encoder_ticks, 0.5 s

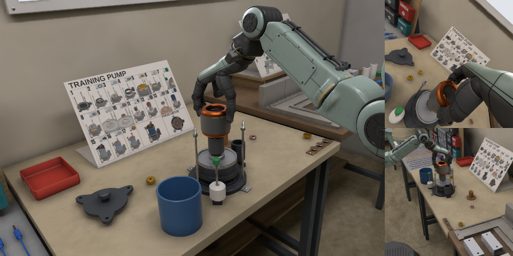R joints 1 -2 121 9 -84 -13, 536 42 211, -1 0 -100, 97 24 -1, 73, tips 20 11 149, 31 103 150, 8 103 150, -13 51 68. Torso joints 820. Base. Camera -97 508 516, 78 -48 -40, -54 -84 -6
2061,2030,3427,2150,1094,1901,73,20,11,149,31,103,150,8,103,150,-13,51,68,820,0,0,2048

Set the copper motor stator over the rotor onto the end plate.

2056,2019,3405,2140,1127,1904,58,21,51,141,29,82,148,8,83,146,-13,51,68,820,0,0,2048
